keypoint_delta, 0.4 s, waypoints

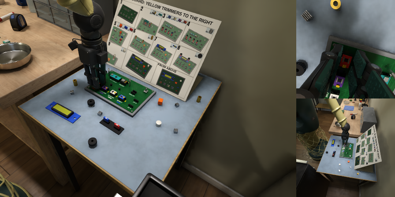R -152 452 547, -1 100 0, 55 1 84, 21. Base. Camera 494, 6 70 72, 100 -9 0

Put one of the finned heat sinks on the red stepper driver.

R499493500503500503498500496 B500500500
